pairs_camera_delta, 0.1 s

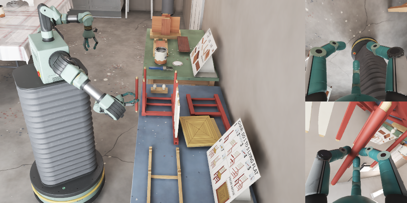R -109 -19 1985, 92 -20 34, -39 -52 76, 17, tips 0 -21 146, 12 8 144, -12 8 144. L -495 -427 2403, -3 83 55, 100 3 0, 53, tips 0 34 147, 30 -17 146, -30 -17 146. Base. Camera 1244, 2 -83 -56

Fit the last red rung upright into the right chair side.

R: position x=-5 y=-42 z=+63 rotation rx=+0.1 ry=+7.2 rz=+4.5 grip=-15 thumb thumb_x=+0 thumb_y=+10 thumb_z=-4 index index_x=+1 index_y=-6 index_z=-1 middle middle_x=-2 middle_y=-5 middle_z=+0 | L: position x=+0 y=+0 z=+1 grip=+1 thumb thumb_x=+0 thumb_y=+0 thumb_z=+0 index index_x=+0 index_y=+0 index_z=+0 middle middle_x=+0 middle_y=+0 middle_z=+0 | base forward=+0 left=+0 turn_left=+0.0
